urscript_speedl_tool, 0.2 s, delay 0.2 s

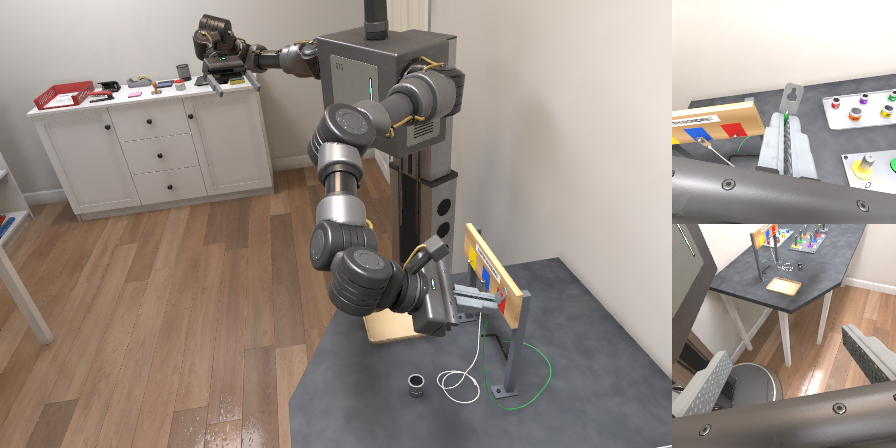R -314 375 1351, 52 48 -71, -76 -13 -64, 110. L 183 500 534, 90 41 15, 0 34 -94, 3. Camera 1606, -5 54 84, 100 9 0

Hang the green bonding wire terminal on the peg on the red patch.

speedl(in_tool([0.000, 0.000, 0.000, 0.00, 0.00, 0.00]), a=5) # right
rq_move(0) # right
speedl(in_tool([-0.172, -0.099, 0.093, 0.05, 0.37, -0.49]), a=5) # left
rq_move(247) # left
